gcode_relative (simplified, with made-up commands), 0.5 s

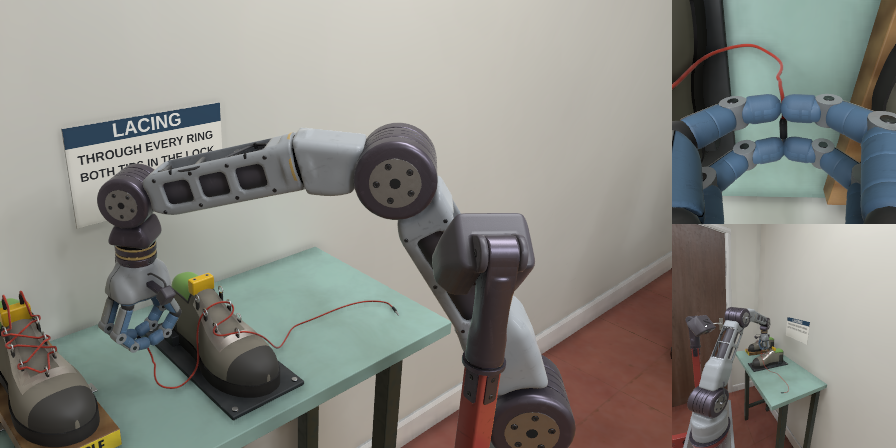R 706 461 85, 2 4 -100, -24 97 3, 0, tips 19 -9 129, 18 6 128, -18 6 131, -18 -7 131. Base. Camera -189 696 697, 76 -51 -41, -55 -84 2

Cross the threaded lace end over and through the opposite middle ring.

G91 G1 X47.6 Y7.2 Z-56.5 A-1.5 B3.9 C-4.6 S0.0
M100 (thumb) 0.5 14.5 -9.4
M100 (index) 0.0 -19.7 -13.8
M100 (middle) 0.0 -18.0 -15.8
M100 (ring) 0.0 19.0 -15.8
